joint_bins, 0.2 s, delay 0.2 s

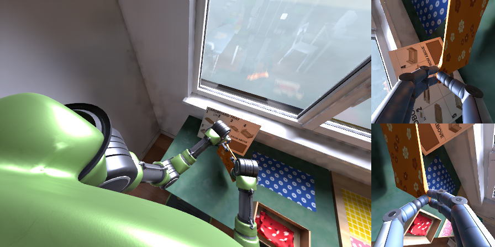R joints -19 -16 127 -3 -110 59, 411 -199 262, 51 -45 -73, 55 -48 68, 0, tips 0 -16 143, 12 -3 143, -12 -3 144. L joints -27 10 100 1 -107 -14, 545 -46 262, 51 -45 -73, -55 48 -68, 0, tips 0 16 143, 12 2 144, -12 4 143. Torso joints 775. Base. Camera 97 31 1010, 50 25 -83, 45 -89 0

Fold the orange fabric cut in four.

121 125 123 131 135 137 0 128 128 128 128 128 128 128 128 128 129 122 127 127 131 127 0 128 128 128 128 128 128 128 128 128 128 128 128 128
